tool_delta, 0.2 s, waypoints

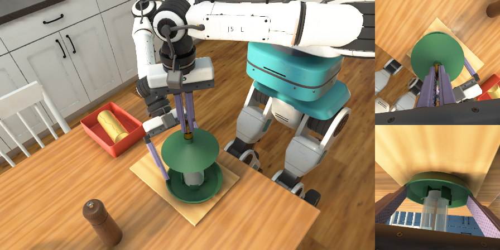R -64 652 488, 36 70 -62, 86 1 51, 128. L -43 456 456, 0 100 0, -99 0 -12, 6. Base. Camera 1450, -7 70 71, 100 9 0

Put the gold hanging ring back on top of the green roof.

R506501505500501501500 L501501502500500553494 B500500500
